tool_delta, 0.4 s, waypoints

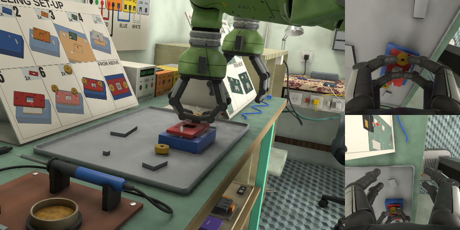R 167 138 826, 0 100 0, 91 0 -40, 94, tips 18 -55 146, 18 55 147, -18 55 147, -18 -55 147. L 64 179 678, 0 100 0, 99 0 -11, 17, tips 19 16 131, 18 -17 130, -18 -7 130, -18 5 130. Base. Camera 222, 2 24 97, 100 -8 0

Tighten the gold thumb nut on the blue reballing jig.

R500500500500500500501t500500500i500500500m500500500r500500500 L501502501500500482487t500501500i500500501m500499500r500501500 B500500500
